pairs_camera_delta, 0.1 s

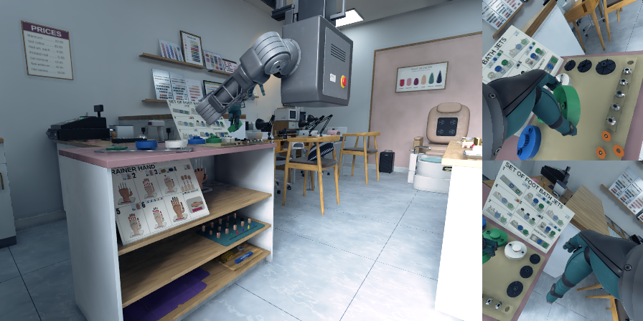R 95 -419 1567, 0 99 15, -76 -9 65, 96, tips 15 -12 123, 21 106 124, 4 106 125, -13 107 122. L -35 -196 1418, -7 99 13, 23 14 -96, 83, tips 15 2 125, 24 -96 126, 6 -96 125, -11 -43 55. Base. Camera 916, 0 -99 -15

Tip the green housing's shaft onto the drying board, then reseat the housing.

R: position x=+0 y=+0 z=+0 | L: position x=+0 y=+3 z=+1 rotation rx=+2.1 ry=+1.3 rz=-8.7 grip=-15 thumb thumb_x=+1 thumb_y=-28 thumb_z=+1 index index_x=-2 index_y=+17 index_z=+1 middle middle_x=+0 middle_y=+15 middle_z=-1 ring ring_x=+0 ring_y=+0 ring_z=+0 | base forward=+0 left=+0 turn_left=+0.0
